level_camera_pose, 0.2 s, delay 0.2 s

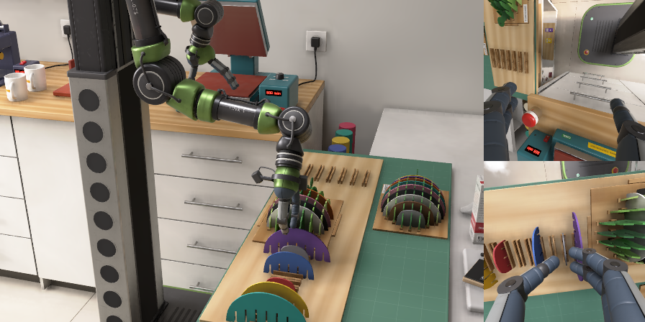R 92 745 1326, 1 100 4, 31 -4 95, 13, tips 0 -15 145, 12 15 147, -12 15 147. L -101 599 1926, 29 95 -9, -91 31 28, 126, tips 0 75 145, 12 -74 147, -12 -74 147. Base. Camera 859, -1 40 92, 100 2 0
R523686582501600504531496595013t500500500i500500500m500500500 L475650732529595491409531528126t500500500i500500500m500500500 B500500500

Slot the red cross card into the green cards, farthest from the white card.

R516693553500600501529499596013i500499500
